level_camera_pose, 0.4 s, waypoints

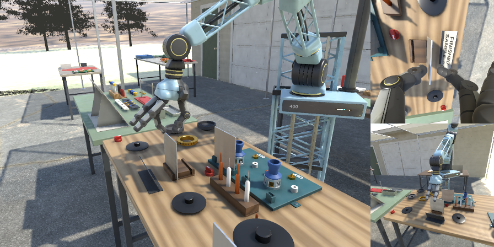R -65 310 843, -12 99 -6, -91 -14 -40, 21, tips 0 -23 176, 30 124 157, 0 21 178, -30 125 157. Base. Camera 1362, -1 33 94, 100 3 0
R484578461488599494409486460021t500500500i500500500m500500500r500500500 B500500500

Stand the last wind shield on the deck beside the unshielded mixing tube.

R484583461488599494409486460021t500501500
